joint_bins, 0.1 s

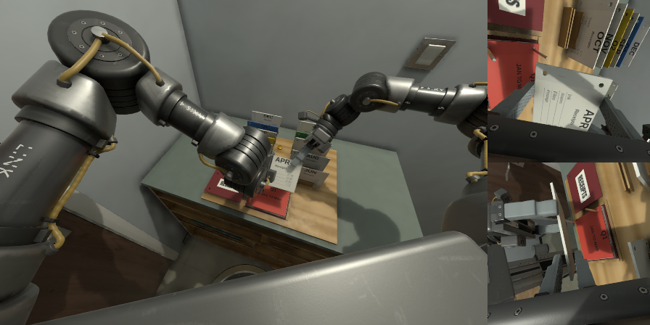R joints 98 58 -104 107 -54 46 103, 427 -240 192, -33 70 -64, 61 -36 -71, 20. L joints 109 -16 -112 116 -57 -40 -84, 433 -150 166, 54 -46 -70, 61 -36 71, 104. Torso joints 799. Base. Camera 125 -14 609, 62 -11 -78, -18 -98 0

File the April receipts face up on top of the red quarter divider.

134 126 126 121 121 130 120 47 127 130 130 126 130 137 124 218 128 128 128 128
